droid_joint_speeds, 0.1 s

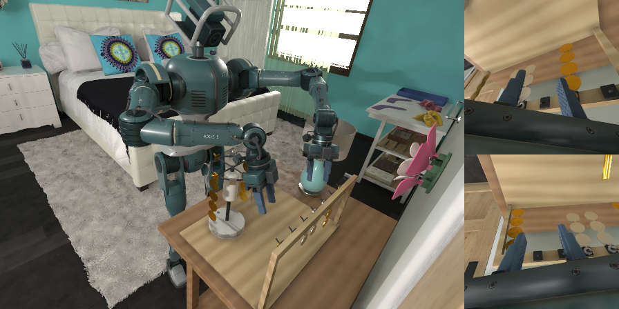R joints 88 31 -88 85 76 -74 37, 593 -124 270, 34 11 -93, -30 95 0, 50. L joints 102 33 -110 83 96 -58 16, 591 141 257, 29 -19 -94, 55 84 0, 50. Torso joints 489. Base. Camera 923 -577 750, -64 58 -51, 63 77 9

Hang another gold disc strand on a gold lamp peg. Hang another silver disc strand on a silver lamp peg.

[-0.10, -0.78, -0.13, -0.77, -0.28, 0.16, 0.43, 0.55, -0.01, -0.16, -0.23, -0.16, -0.32, 0.03, 1.27, 0.55, 0.027, 0.000, 0.000, 0.00]
